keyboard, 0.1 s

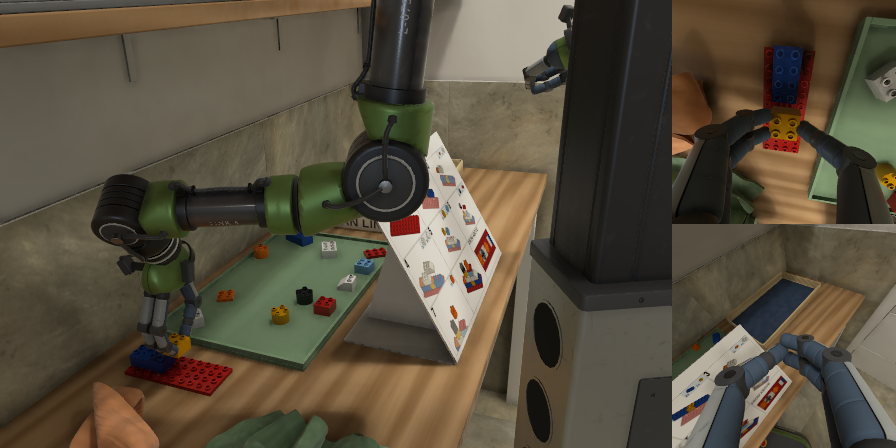R 364 173 1084, -31 56 77, 94 6 34, 0, tips 0 -4 145, 12 4 146, -12 5 146. L -269 483 744, -4 100 -8, 38 9 92, 25, tips 0 22 144, 12 -21 146, -12 -21 146. Base. Camera 544, -2 38 93, 100 4 0

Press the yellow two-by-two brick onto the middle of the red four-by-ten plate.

L> x15
